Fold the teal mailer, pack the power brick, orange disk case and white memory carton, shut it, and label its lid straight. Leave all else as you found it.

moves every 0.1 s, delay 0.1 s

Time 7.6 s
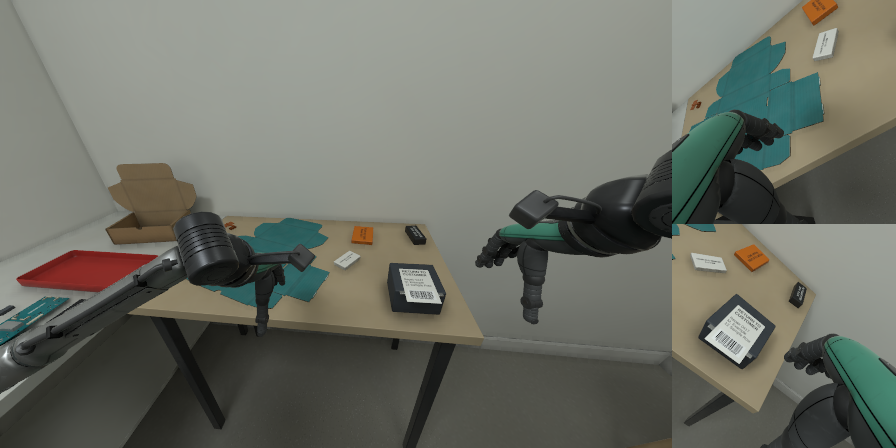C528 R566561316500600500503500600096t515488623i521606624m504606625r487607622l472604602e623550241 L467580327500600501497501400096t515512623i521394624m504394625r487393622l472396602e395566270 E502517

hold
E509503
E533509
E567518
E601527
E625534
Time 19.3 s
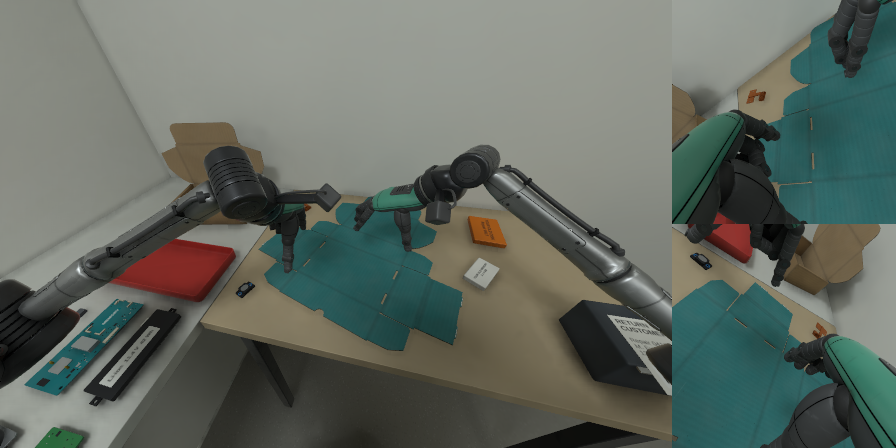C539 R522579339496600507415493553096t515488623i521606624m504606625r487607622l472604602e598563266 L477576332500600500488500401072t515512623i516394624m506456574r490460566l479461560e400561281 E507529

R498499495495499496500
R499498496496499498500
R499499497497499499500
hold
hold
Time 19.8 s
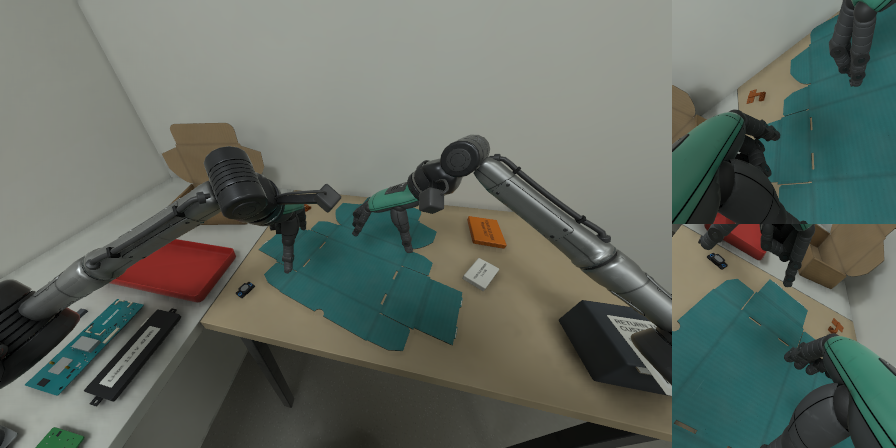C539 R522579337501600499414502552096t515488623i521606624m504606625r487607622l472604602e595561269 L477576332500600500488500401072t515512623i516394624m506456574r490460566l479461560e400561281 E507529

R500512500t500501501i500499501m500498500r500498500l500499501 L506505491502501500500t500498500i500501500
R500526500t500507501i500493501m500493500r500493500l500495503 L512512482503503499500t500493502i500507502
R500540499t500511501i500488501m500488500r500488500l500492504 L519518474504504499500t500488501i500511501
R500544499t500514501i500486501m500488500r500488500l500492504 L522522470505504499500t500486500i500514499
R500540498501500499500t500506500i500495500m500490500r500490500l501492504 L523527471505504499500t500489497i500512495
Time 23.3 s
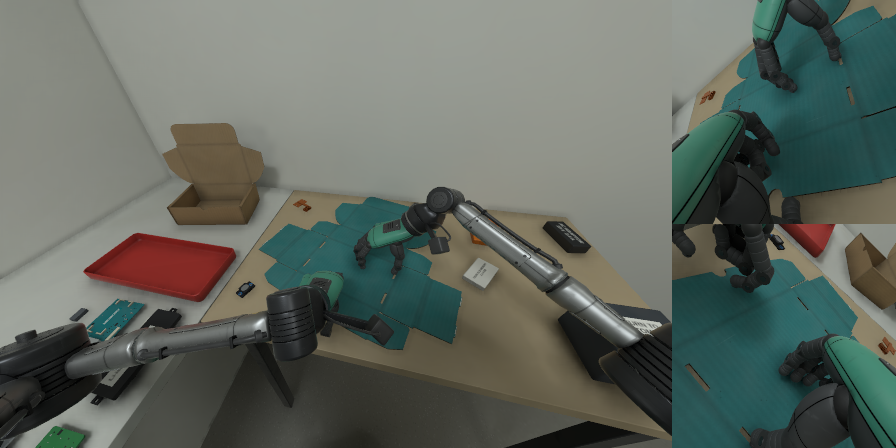C539 R524605341498600500402498521062t521510625i521586625m504587625r488590622l473590609e590569268 L495604313502599511480511403029t516483607i516423608m506456574r490459566l478461560e405576275 E507529

Rt494501500i500497500m500495500
Rt494501500i500498500m500497500
R502506501t494500500i500499500 L499500503
R502497501t494499500 L494500514499501500500
R503488499500500499500 L488499527499502500500
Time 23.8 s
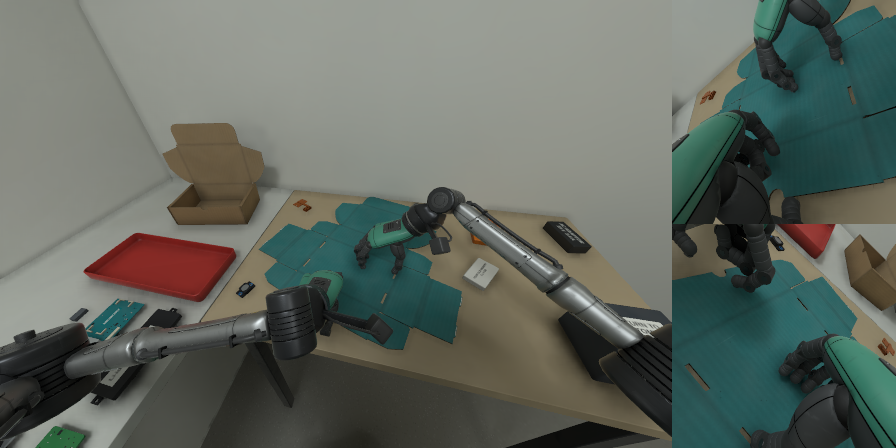C539 R524605341498600500402498521061t520508624i521585625m504585625r488580622l472581609e590570268 L495604313502599511479511403029t516483607i516423608m506456574r490459566l478461560e405576275 E507529

R508482492500503499500t498497500i500504500m500505500r500510500l500506501 L482498538498502500500
R516484482500507499500t499496500i500505500m500506501l501507500 L478498545498503501500
R523489474500511500500l501506500 L476498549498503501500
R526494471500513500500 L476497550498503500500e492484504
R527499470500513500500l500502500 L476497550498504500500e495485506
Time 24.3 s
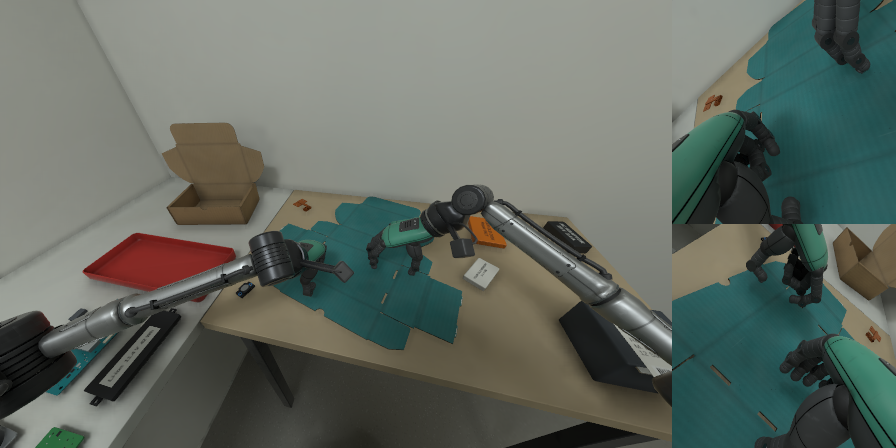C539 R531598333499600501405498532069t515505625i521589625m504589626r488590622l473589609e599568261 L484604335501600507475507404029t516483607i516423608m506456574r490459566l478461560e399569275 E507529

R526502471499512500500l500502499 L476497551498504501500e500488508
R523505474499511500500 L476498551498503501500
R519508479500509500500 L478500547498503500500
R511513488500505500500 L484510533499502500500
R504515495499502500500 L491519518
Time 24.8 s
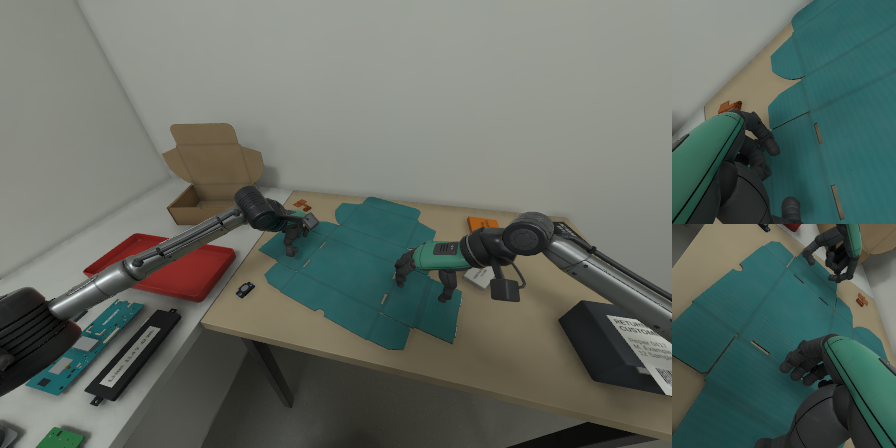C539 R543601320499600502414498551070t515504624i521589625m504589626r488590622l473588610e613566243 L472603361501600502468502405029t516483607i516423608m506456574r490459566l478461560e400564280 E507529

R501514499l499504499 L497520507
R500510500 L499514502
R500505500 L500507499
Rm500501500
R501505501500499500500 L500503498i500500499
